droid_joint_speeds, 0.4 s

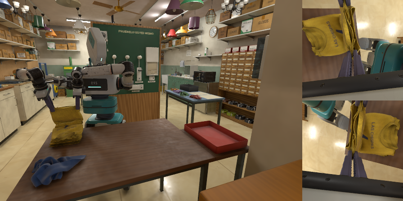R joints 110 40 -99 94 -56 107 -52, 379 -201 1011, -39 -1 -92, 87 33 -37, 6. L joints 116 13 -101 95 136 -74 5, 328 -59 1012, -30 -24 -92, -87 -32 37, 6. Torso joints 318. Base. Camera 1320 450 1306, -97 0 -24, 0 100 0

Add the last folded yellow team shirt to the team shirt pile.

[-0.02, -0.25, -0.19, -0.38, 0.03, -0.02, -0.21, 0.96, -0.14, 0.03, -0.04, -0.21, -0.01, -0.11, -0.21, 0.96, -0.002, 0.000, 0.000, 0.000]
